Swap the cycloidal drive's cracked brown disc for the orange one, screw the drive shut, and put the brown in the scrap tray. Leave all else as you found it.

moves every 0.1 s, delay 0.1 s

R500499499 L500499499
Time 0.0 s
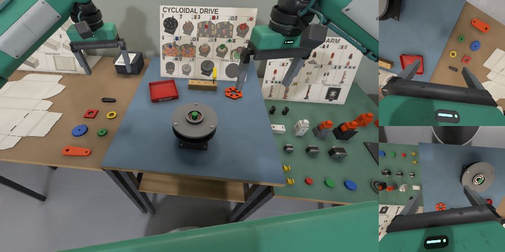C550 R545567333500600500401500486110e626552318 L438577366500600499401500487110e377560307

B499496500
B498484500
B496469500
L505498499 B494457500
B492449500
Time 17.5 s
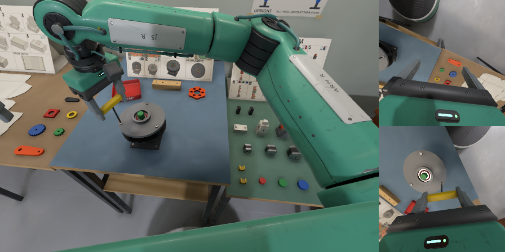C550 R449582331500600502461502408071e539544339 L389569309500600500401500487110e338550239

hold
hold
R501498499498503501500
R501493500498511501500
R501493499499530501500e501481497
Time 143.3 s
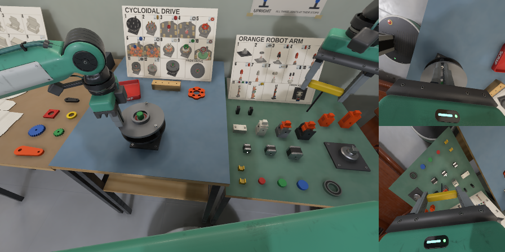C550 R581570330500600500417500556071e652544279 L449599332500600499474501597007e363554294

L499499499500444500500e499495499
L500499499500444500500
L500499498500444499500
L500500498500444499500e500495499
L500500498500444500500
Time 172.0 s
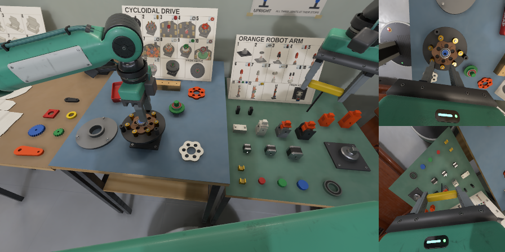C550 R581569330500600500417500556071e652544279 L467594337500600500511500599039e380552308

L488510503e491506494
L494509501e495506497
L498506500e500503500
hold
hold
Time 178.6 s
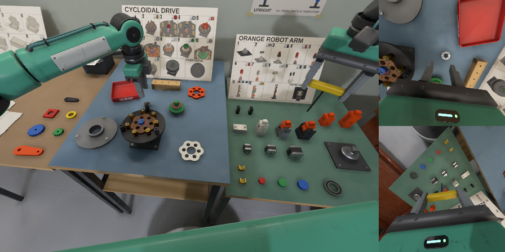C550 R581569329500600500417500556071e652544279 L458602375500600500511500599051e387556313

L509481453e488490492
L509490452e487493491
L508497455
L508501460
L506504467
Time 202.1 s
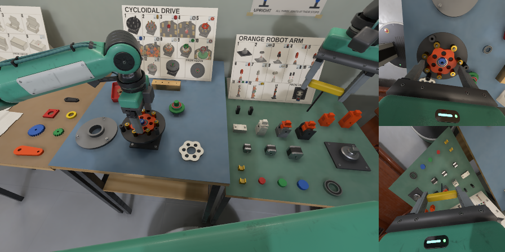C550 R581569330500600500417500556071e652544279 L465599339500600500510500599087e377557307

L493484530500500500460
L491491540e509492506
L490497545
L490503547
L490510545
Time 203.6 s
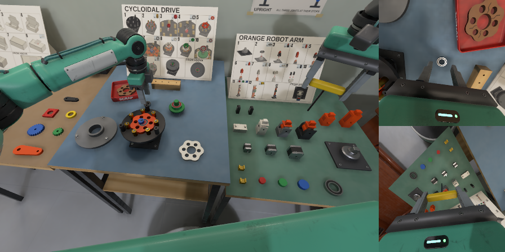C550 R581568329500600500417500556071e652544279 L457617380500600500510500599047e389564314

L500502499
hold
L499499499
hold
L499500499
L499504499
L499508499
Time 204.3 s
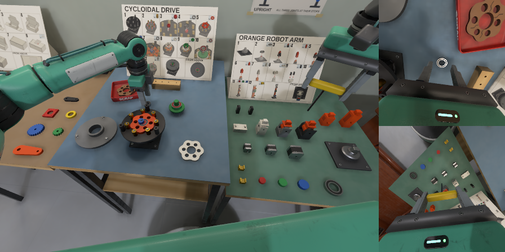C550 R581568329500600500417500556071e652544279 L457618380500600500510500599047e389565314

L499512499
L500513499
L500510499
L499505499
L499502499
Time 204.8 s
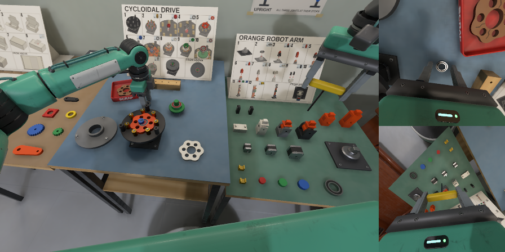C550 R581568329500600500417500556071e652544279 L457624380500600500510500599047e390568314

hold
hold
L499499499500501500460
L499499499500501500460
L500499499500500500463
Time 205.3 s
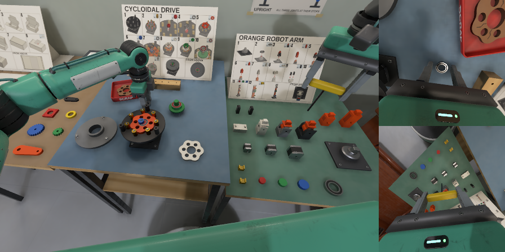C550 R581568329500600500417500556071e652544279 L457625380500600500511500599029e389568314

hold
hold
hold
L499493499
L499487499
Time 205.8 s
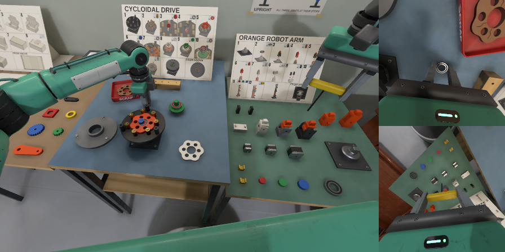C550 R581568329500600500417500556071e652544279 L457624380500600499511501599029e390568314

L499481498e501490501
L499478498e501488501
L499482499e502490502
L500490499
L500494499
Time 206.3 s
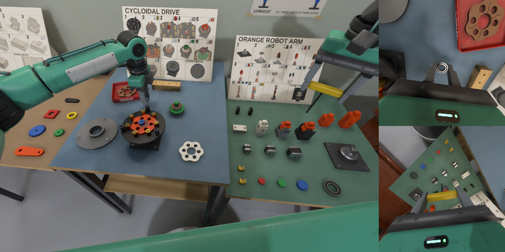C550 R581570329500600500417500556071e652544279 L457616380500600500511500599029e389564314

L499497499
hold
hold
L500493498
L500485497
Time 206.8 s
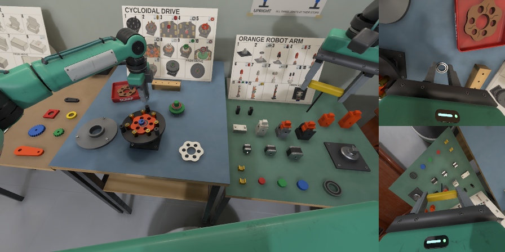C550 R581570329500600500417500556071e652544279 L457615380500600499511501599029e389564314

L501474490
L502467481
L503469468
L504477458e485490491
L505485455e484494490
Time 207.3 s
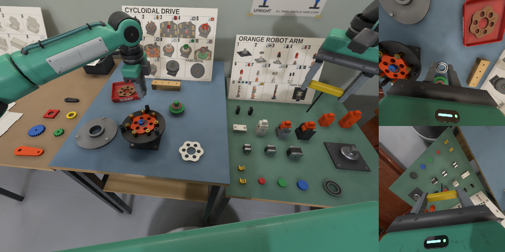C550 R581570329500600500417500556071e652544279 L458602369500600500511500599029e386559312

L505492456e485498490
L504498459
L504500464
L504499469
L503500473
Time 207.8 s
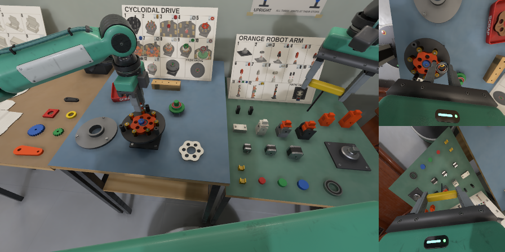C550 R581569329500600500417500556071e652544279 L461598348500600500511500599029e378557307

L502500478
L501500483
L501499489
L500499493
L500499496
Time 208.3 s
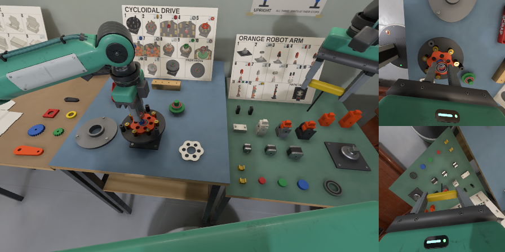C550 R581569330500600500417500556071e652544279 L462598339500600500511500599029e375557305

hold
hold
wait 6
L499503499
L499507498500500499500
L499507498500500496500
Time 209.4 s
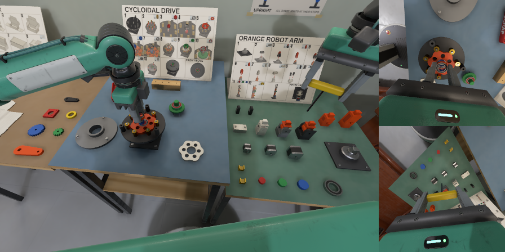C550 R581569330500600500417500556071e652544279 L462599339500600500511500599029e375557305

L498505499500500493500
L497504499500500491500
L498503499499500491500
L499502499499500494500
L500502499500500498500
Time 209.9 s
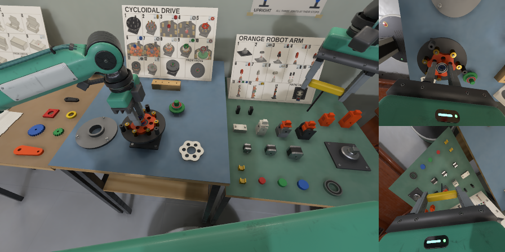C550 R581569330500600500417500556071e653544279 L462602339514599498511500599029e370563301

L500502499
L501501499
L501500499500500501500e502497502
L501500499500500502500e503495503
L501500499501500505500
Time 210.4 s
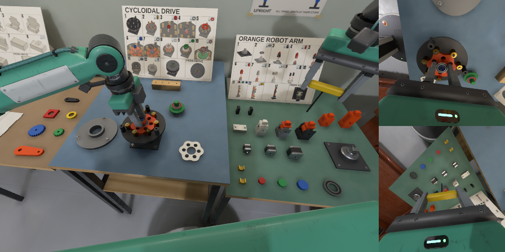C550 R581570330500600500417500556071e652544279 L462604339513599499511500599029e370564301

L500500499501500508500
L499500499501500508500
L499499499501500507500
L499499499
L499500499
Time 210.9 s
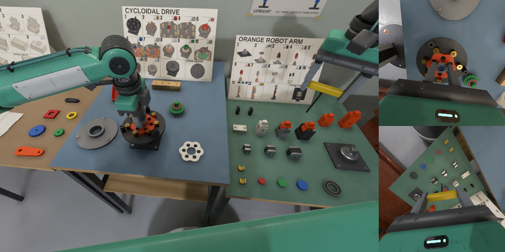C550 R581570329500600500417500556071e652544279 L462604339500600500511500599029e375560305

hold
hold
L499499499
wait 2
L499500499
L499501499
L499502499
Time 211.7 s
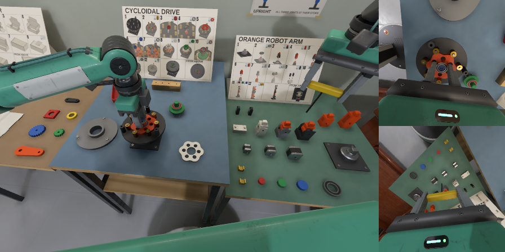C550 R581570330500600500417500556071e652544279 L462605339500600500511500599029e375561305

hold
L499501499
L499502499
hold
L500500499500500500515
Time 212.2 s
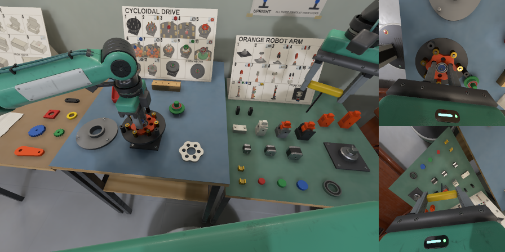C550 R581570330500600500417500556071e652544279 L462606339500600500511500599029e375561305

L500500499500500500510
hold
L499499499
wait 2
L499492499
L500484498
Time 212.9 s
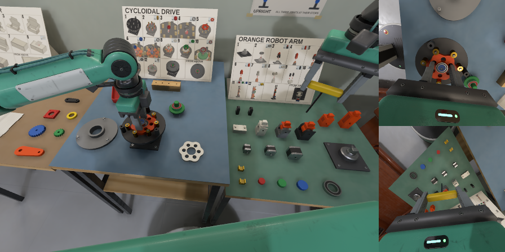C550 R581570330500600500417500556071e652544279 L462606339500600500511500599039e375561305

L507478496
L516477493
L530483488
L543491484500500500540e535491522
L550498482500500500540e539492523
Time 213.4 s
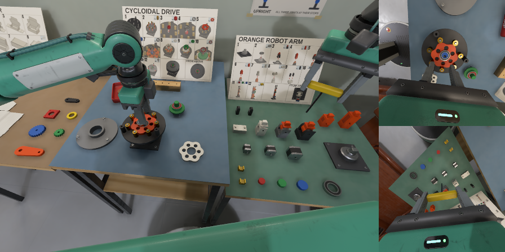C550 R581570330500600500417500556071e653544279 L470596336500600500511500599039e381556309

L550503481500500500540e542498522
L547511481500500500529e543506520
L543518483e538508516
L534524486
L526527490
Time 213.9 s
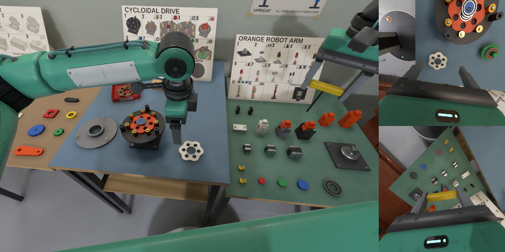C550 R581569330500600500417500556071e652544279 L496599326499600500511500599093e403554321

L516528493
L509527495
L504523497
L501518498
L500511499
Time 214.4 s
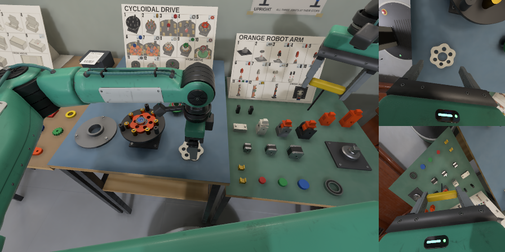C550 R581568329500600500417500556071e652543280 L505614323500600500511500599093e411563323

L499506499
hold
hold
hold
L499504499
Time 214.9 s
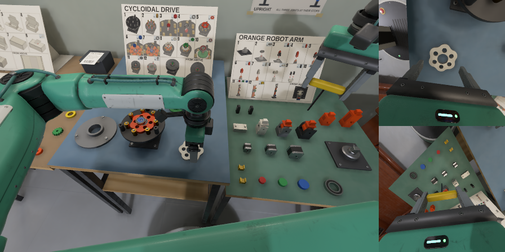C550 R581568329500600500417500556071e652543280 L505617323500600500511500599093e411564323

L499509499
L499513499
L499513500
L499510500
L499505499
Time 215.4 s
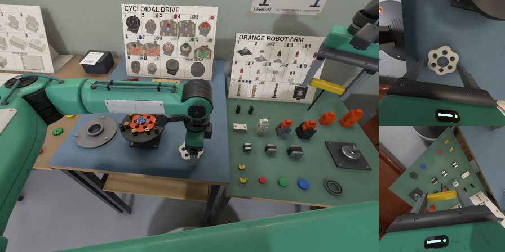C550 R581568330500600500417500556071e652543280 L505622323500600500511500599093e411567323

L500502498
hold
hold
L499499500500500500460
L499499500500500500460
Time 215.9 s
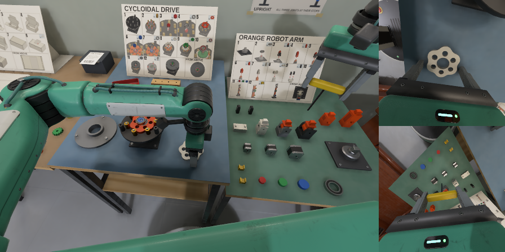C550 R581568329500600500417500556071e652543280 L505624323500600500511500599093e411568323

L499499499500500500460
L499499499500500500490
L499499499500500500490
L499499499500500500490
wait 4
L500494499
L500487499
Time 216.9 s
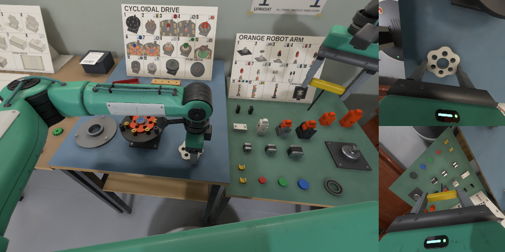C550 R581568329500600500417500556071e652543280 L505624323500600500511500599075e411568323

L499481498
L499478498
L500482499
L500489500
L499495500
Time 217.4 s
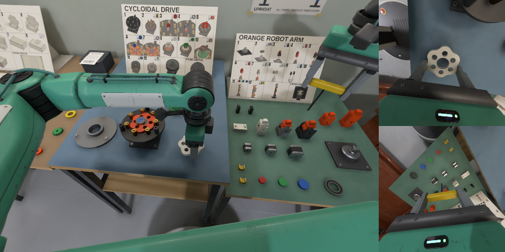C550 R581568329500600500417500556071e652543280 L505615323500600500511500599075e411564323

hold
hold
hold
L499492499
L498484499
